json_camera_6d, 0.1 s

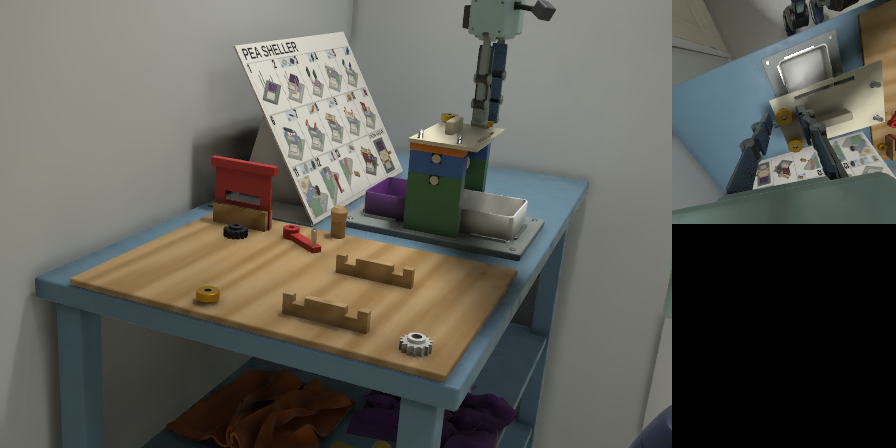R 244 -183 1332, -6 95 31, -48 24 -84, 44. Base. Camera 1262, 6 -95 -31
{"arm": {"position": [0.244, -0.183, 1.332], "rotation": [0.875, 0.197, -0.443, -0.481, 0.241, -0.843], "gripper": 0.044}, "base": [0.000, 0.000, 0.000]}

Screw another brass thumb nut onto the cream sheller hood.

{"arm": {"position": [0.244, -0.201, 1.324], "rotation": [0.879, 0.195, -0.435, -0.473, 0.243, -0.847], "gripper": 0.044}, "base": [0.000, 0.000, 0.000]}
